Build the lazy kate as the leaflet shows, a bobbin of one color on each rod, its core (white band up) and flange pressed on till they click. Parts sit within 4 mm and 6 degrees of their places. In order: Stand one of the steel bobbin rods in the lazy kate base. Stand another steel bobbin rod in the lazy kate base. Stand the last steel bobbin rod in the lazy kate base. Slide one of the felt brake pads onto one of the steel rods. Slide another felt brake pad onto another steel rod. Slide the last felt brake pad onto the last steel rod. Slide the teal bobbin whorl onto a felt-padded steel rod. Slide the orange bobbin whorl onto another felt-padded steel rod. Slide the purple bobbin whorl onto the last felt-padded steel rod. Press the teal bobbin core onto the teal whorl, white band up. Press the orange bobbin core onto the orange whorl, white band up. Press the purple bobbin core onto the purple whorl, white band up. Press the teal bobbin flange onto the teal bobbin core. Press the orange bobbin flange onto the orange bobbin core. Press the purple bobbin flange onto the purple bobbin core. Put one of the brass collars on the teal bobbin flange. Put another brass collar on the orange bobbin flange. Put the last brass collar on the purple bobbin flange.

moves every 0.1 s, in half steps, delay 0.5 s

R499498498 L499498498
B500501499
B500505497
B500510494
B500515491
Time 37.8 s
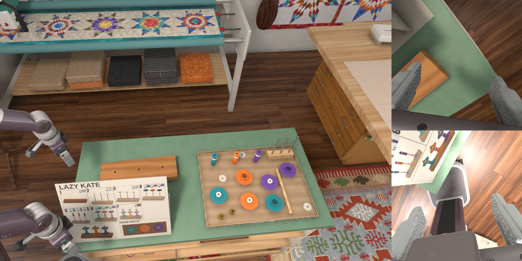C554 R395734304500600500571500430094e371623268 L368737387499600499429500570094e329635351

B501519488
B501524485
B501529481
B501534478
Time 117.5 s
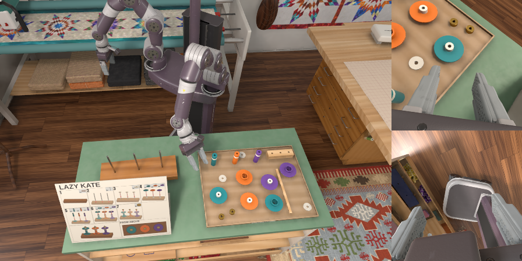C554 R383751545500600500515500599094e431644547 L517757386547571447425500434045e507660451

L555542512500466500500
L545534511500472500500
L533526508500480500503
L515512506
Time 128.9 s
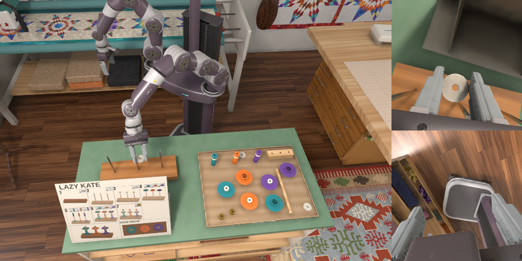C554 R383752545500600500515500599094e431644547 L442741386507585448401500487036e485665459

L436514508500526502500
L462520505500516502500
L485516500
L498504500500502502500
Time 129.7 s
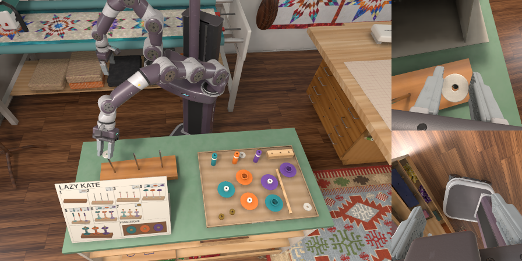C554 R383752545500600500515500599094e431644547 L409741390485585449404500528036e473679459

L504498499
hold
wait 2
L503500503
L503504505
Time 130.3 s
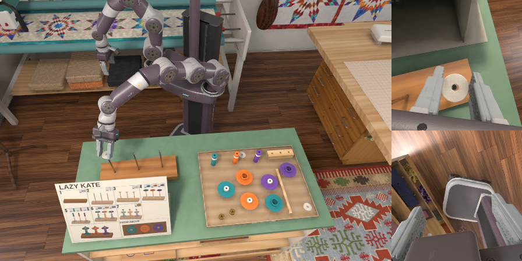C554 R383752545500600500515500599094e431644547 L409742390485585449404500529036e473679459

L503506505
L503506503
L504506501
L502508500
L502508500
L504508501
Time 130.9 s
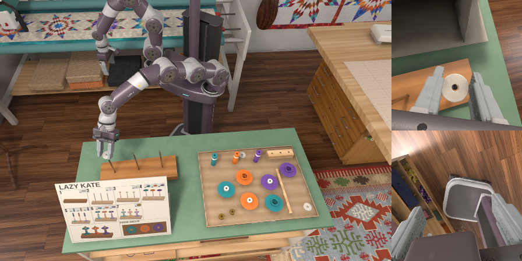C554 R383752545500600500515500599094e431644547 L409743390485585449404500528036e473679459

L504504501
hold
hold
hold
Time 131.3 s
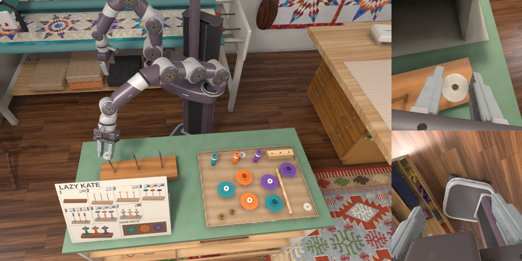C554 R383752545500600500515500599094e431644547 L409744390485585449404500528036e473680459

L504526501493500502500
L504554501489500503500
L504572501484500504500
L504578501484500506500
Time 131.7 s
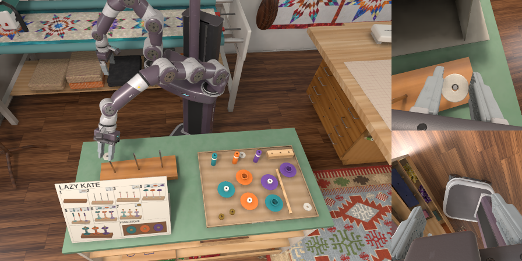C554 R383752545500600500515500599094e431644547 L409745390485585449404500528036e473680459

L503578503484502506500
L503572503486502505500
L503566503
L503562503
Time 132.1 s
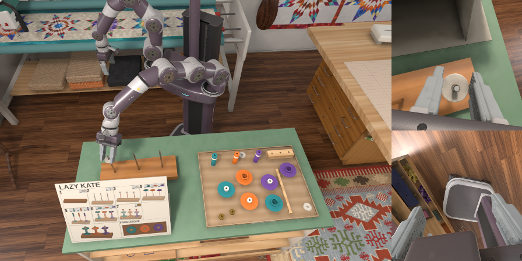C554 R383752545500600500515500599094e431644547 L409755390484581444404500528036e472682459

L504550501
L504536501
L504526501
L504520501
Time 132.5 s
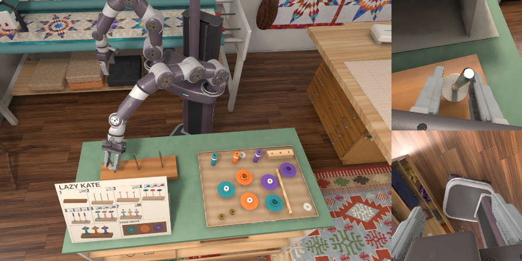C554 R383752545500600500515500599094e431644547 L410772390481575437404500529036e469689459

L506512501
L506504501
hold
hold
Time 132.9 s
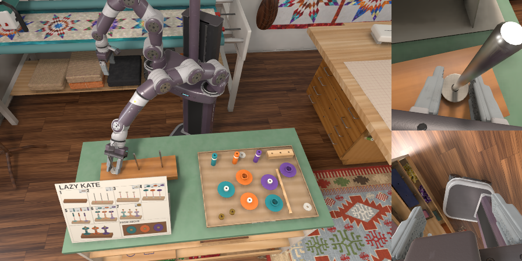C554 R383752545500600500515500599094e431644547 L409779390481575436404500529036e467695458

L502498500500500500500
hold
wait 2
L504498501500500500516
hold
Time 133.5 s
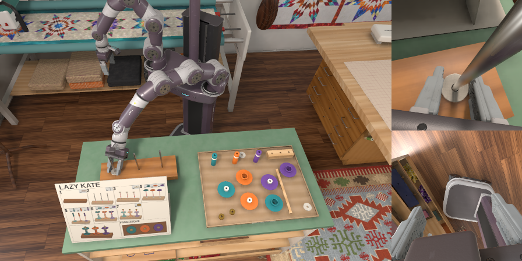C554 R383752545500600500515500599094e431644547 L409781390480575436404500529036e467696458

hold
hold
L502486500
L504462501
L504434501
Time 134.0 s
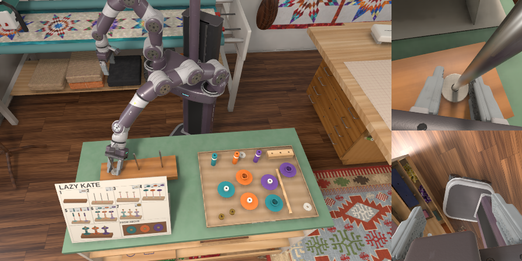C554 R383752545500600500515500599094e431644547 L410781390481575436404500529052e467696458

L504412501
L504398501
L504394501500498500500
L502394500
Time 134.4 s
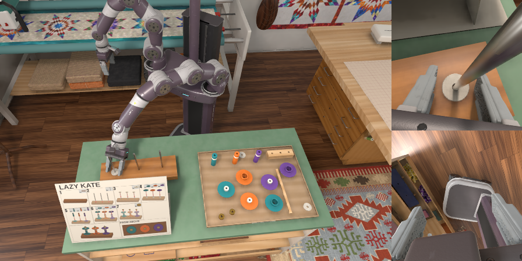C554 R383752545500600500515500599094e431644547 L409778390481575436404500529052e468694458

L502400500
L504412501
L504432499
L502452499
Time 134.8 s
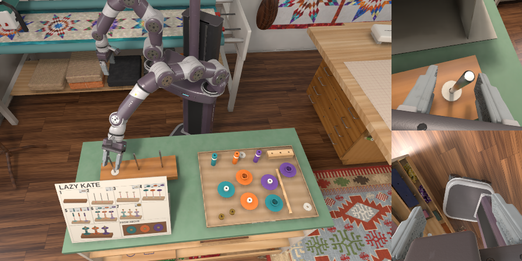C554 R383752545500600500515500599094e431644547 L410758390480574436404500529052e471681461

L502478500
hold
hold
L538496506498494500500
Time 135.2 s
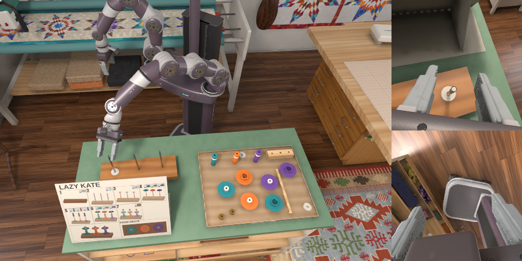C554 R383752545500600500515500599094e431644547 L410741390481575436404500529052e475673463

L574494511498488500500
L603492516500482500500
L617494520500478500500
L623494519500478500500
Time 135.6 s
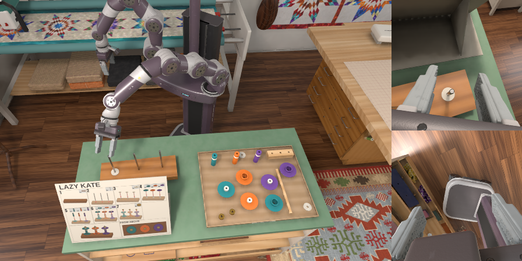C554 R383752545500600500515500599094e431644547 L410737390481575436404500529052e475672464

L625496520500478498500
L627498520500476498500
L625498522500476498500
L625500522500476498500
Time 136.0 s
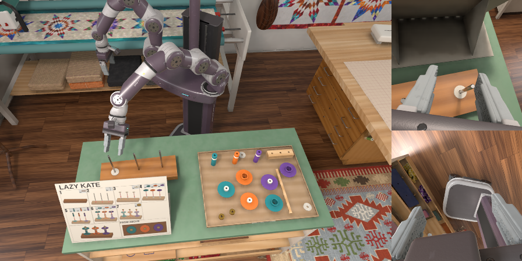C554 R383752545500600500515500599094e431644547 L428736393488574433402500517052e485661467

L626502522500476498500
L626504524500476498500
L626504524499476498500
L624506525499474498500
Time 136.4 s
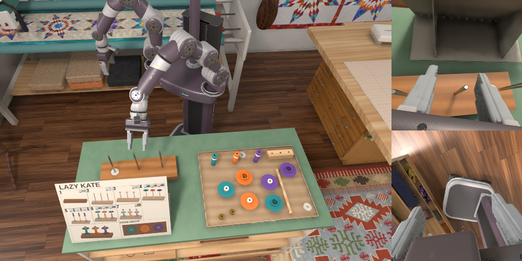C554 R383752545500600500515500599094e431644547 L450736396497573432400500504052e497652472

L624508525500474498500
L624510525500476498500
L623514527500476498500
L623516529500476498500
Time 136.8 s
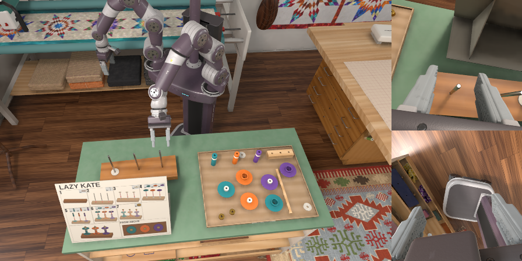C554 R383752545500600500515500599094e431644547 L476736401508573432401500488052e508646477

L620518531499476498500e531496514
L620524531499476498500e525496506
L618528532500476498500e525500500
L615532534500478498500e522506495
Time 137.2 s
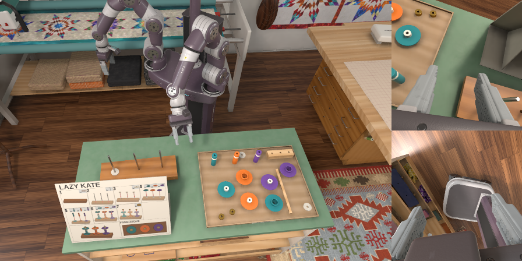C554 R383751545500600500515500599094e431644547 L501738406519572434404500472052e518644482

L615536534499478498500e522508485
L611544533499478498500
L608552532500478498500e525524459
L601562532500480498500
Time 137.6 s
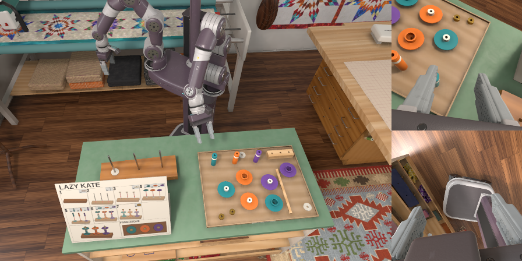C554 R383751545500600500515500599094e431644547 L525742412530572437410500457052e525643484

L592572530500480498500
L575582523498484500500
L555588518498488500500
L534578513
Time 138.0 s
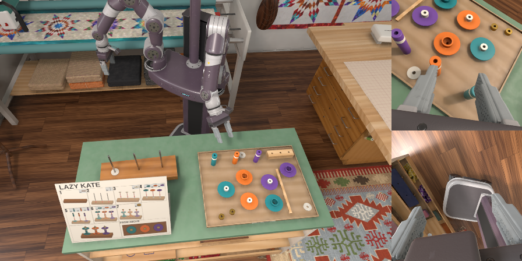C554 R383751545500600500515500599094e431645547 L549750419539571442417500444052e530647480

Re500498500 L515558508500496498500e514556469
L505532505
hold
hold
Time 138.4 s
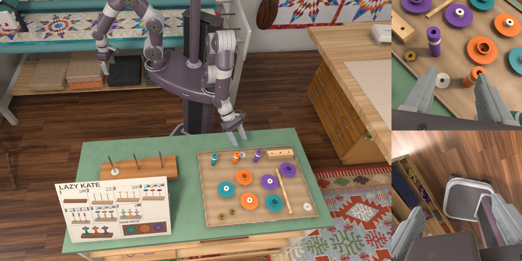C554 R383751545500600500515500599094e431645547 L566766424546571447424499435052e538659466

hold
hold
hold
L498500500
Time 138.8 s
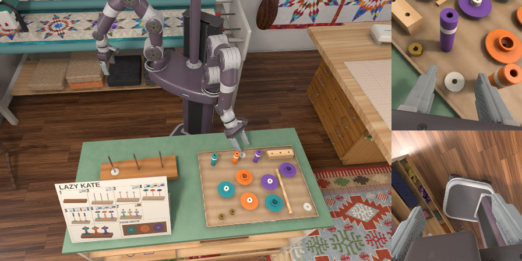C554 R383751545500600500515500599094e431644547 L569777425548571448426500433052e540667462

hold
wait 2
L509522488
L516542477
L516546479
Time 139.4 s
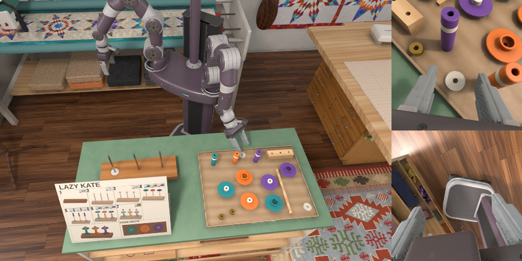C554 R383751545500600500515500599094e431644547 L569777425548571448426500433052e539667462

L510540486
L506534493
L503528497
L502516500
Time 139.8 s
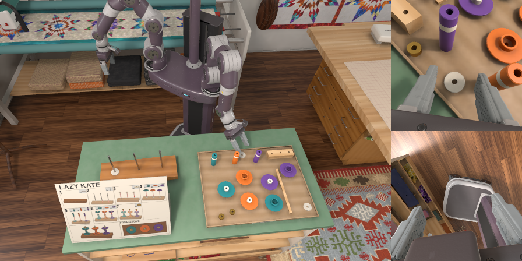C554 R383751545500600500515500599094e431644547 L571781423548571448426500433052e541671458

hold
hold
L500502498500500500460
L500502498500500500460
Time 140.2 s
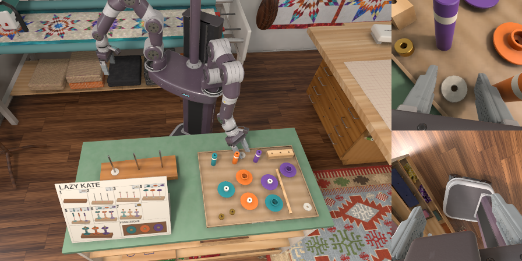C554 R383751545500600500515500599094e431644547 L572789421548571448426500433052e543679453

L500502498500500502460
L500502500500500502490
L500502500500500500490
L500502500500500500490
hold
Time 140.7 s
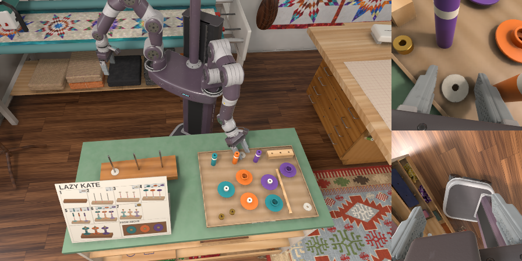C554 R383751545500600500515500599094e431644547 L572790421548570448426500433036e543680453

hold
hold
hold
L500468500
